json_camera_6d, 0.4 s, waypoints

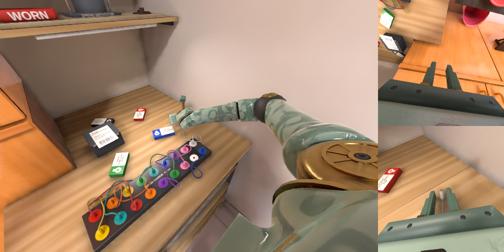R -67 -54 772, -30 -12 95, 93 -26 26, 26. L -455 116 129, -33 41 85, -74 45 -50, 26. Base. Head -42 41. Camera 494, 0 -75 -66
{"right": {"position": [-0.067, -0.054, 0.772], "rotation": [-0.216, -0.958, -0.190, 0.930, -0.260, 0.258], "gripper": 0.026}, "left": {"position": [-0.455, 0.116, 0.129], "rotation": [0.585, 0.796, -0.154, -0.739, 0.446, -0.504], "gripper": 0.026}, "base": [0.000, 0.000, 0.000], "head": [-0.733, 0.719]}

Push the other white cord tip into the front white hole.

{"right": {"position": [-0.067, -0.045, 0.779], "rotation": [-0.215, -0.958, -0.190, 0.931, -0.260, 0.257], "gripper": 0.026}, "left": {"position": [-0.455, 0.115, 0.129], "rotation": [0.585, 0.797, -0.152, -0.740, 0.447, -0.503], "gripper": 0.026}, "base": [0.000, 0.000, 0.000], "head": [-0.732, 0.719]}
